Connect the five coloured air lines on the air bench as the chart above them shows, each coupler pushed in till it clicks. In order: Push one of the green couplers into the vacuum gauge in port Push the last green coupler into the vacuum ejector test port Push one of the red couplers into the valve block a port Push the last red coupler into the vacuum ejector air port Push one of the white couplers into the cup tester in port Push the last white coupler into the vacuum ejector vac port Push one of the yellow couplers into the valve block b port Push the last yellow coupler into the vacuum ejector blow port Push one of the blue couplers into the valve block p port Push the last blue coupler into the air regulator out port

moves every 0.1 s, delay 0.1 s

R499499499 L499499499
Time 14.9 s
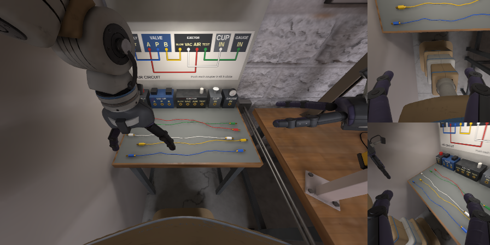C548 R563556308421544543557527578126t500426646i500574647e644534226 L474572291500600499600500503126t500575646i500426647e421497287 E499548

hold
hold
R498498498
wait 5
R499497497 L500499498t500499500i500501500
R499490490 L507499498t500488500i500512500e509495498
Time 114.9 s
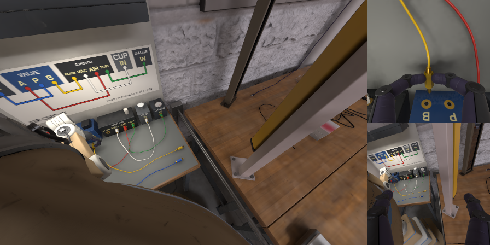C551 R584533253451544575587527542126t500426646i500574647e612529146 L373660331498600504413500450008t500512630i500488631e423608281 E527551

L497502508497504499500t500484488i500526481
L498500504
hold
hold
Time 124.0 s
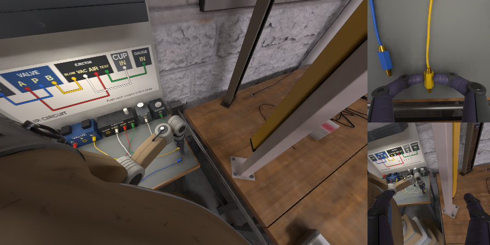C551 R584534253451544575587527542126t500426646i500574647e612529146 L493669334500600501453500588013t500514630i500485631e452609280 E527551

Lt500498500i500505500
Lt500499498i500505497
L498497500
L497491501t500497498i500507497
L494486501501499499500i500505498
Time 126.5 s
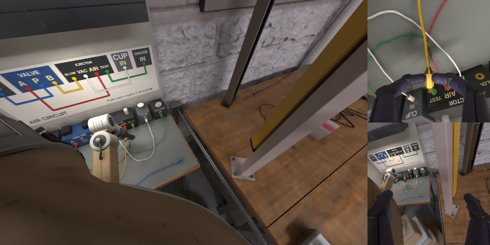C551 R584534253451544575587527542126t500426646i500574647e612529146 L418649338494595530400495496008t500513630i500488631e443612259 E527551

L455512497493482495500
L458514501492483493500t500486490i500522485
L460515505491484492500
L466514509490487491500t500485489i500523483
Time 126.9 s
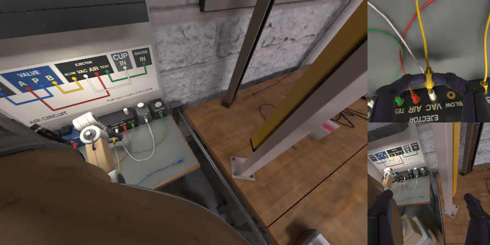C551 R584534253451544575587527542126t500426646i500574647e612529146 L401655337497598519404503471008t500513630i500488631e440612270 E527551

L473512512490489491500
L480509513492491492500t500484488i500524482
L487506513494494495500
L493504509496497497500t500483488i500526481
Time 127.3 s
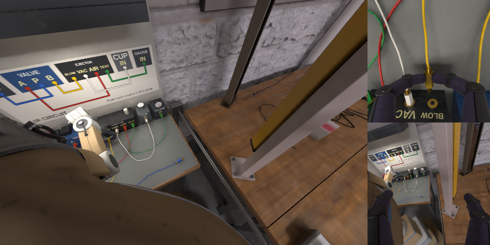C551 R584534253451544575587527542126t500426646i500574647e612529146 L391660342508599507411510456008t500513630i500488631e430609284 E527551

L497501504
L499499500
hold
hold
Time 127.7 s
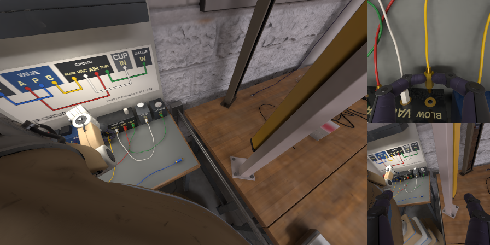C551 R584534253451544575587527542126t500426646i500574647e612529146 L390661344509599504411510455007t500513630i500488631e426606289 E527551

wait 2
L500499499
hold
L500499499
hold
L500499499
L499499500
L497498505
L494498510
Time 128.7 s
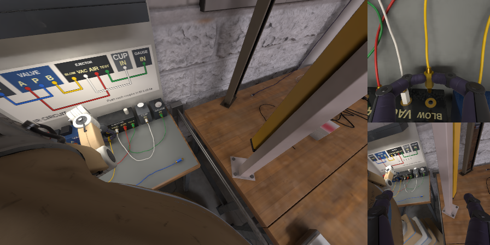C551 R584534253451544575587527542126t500426646i500574647e612529146 L390661344509599504411510455007t500513630i500488631e427607289 E527551

L493498511
L494498510
L495498508
L496499508
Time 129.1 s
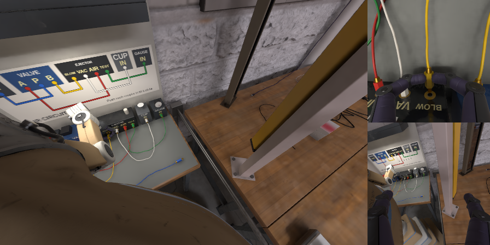C551 R584534253451544575587527542126t500426646i500574647e612529146 L387660348509599504411510455007t500513630i500488631e424604293 E527551

L495499508
L495499509
L494498511
L493498511
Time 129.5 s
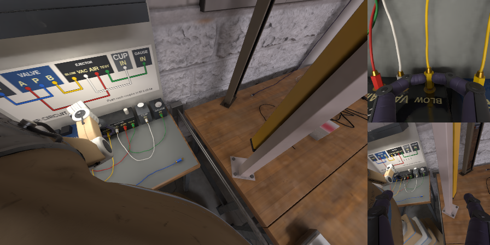C551 R584534253451544575587527542126t500426646i500574647e612529146 L386661351510599504411510455007t500513630i500488631e422602296 E527551

L494498510
L496498506
L498498502
L499498498
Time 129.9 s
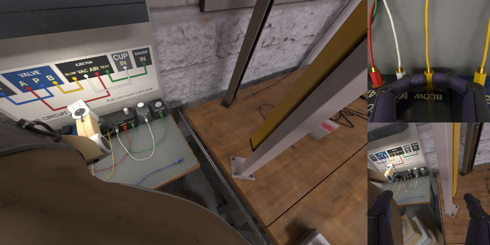C551 R584534253451543575587527542126t500426646i500574647e612529147 L385661353510599504411511455007t500513630i500489631e421601299 E527551

L500498498
hold
hold
hold
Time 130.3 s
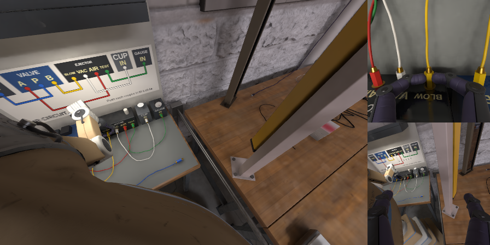C551 R584534253451544575587527542126t500426646i500574647e612529146 L385661352509599505411510455007t500513631i500489631e422602296 E527551

hold
L500499498
L501499497
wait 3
L500499498t500491494i500515491
L500499499t500501500i500501500
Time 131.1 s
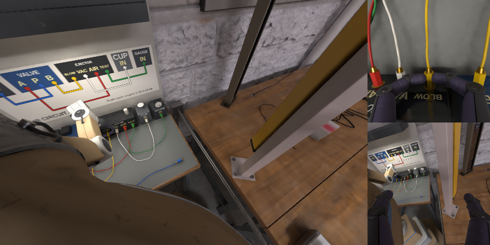C551 R584534253451544575587527542126t500426646i500574647e612529145 L385661352509599505411510455007t500513631i500489631e422602296 E527551

Lt500502500i500498500
L501498499t500504500i500496500
L504491498501501500500t500504500i500495500
L509484497502502502500
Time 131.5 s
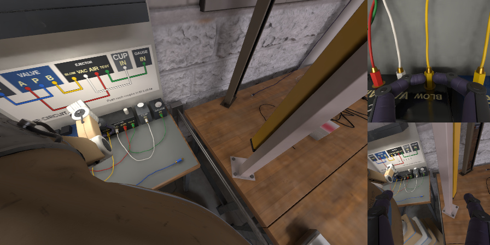C551 R584534253451544575587527542126t500426646i500574647e612529146 L385660352509599505411510455011t500515631i500487631e422602297 E527551

L516480495505504507500
L522481494507505512500
L526484494509506514500t500499500
L529487494510507514500
